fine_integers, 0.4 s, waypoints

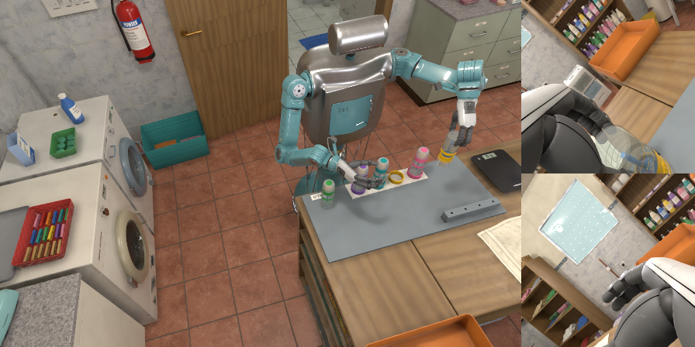R 541 -107 1143, 29 96 0, 96 -29 0, 62, tips 15 8 124, 21 85 126, 4 85 125. L 538 181 1211, 1 0 -100, -96 29 0, 44, tips 15 -16 124, 21 -75 125, 5 -74 125. Base. Camera 1172 -622 2063, -64 10 -76, 27 96 -9
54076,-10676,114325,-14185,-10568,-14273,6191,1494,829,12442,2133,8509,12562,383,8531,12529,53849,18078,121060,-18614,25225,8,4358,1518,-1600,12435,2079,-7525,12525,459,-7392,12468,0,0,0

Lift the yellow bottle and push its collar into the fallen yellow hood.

54105,-10723,114309,-14184,-10564,-14273,6236,1510,892,12440,2126,8450,12562,387,8585,12531,55294,14914,119262,-20424,27687,-4221,2877,1724,-3894,12039,2041,-6131,12222,503,-6592,12224,-7,23,1
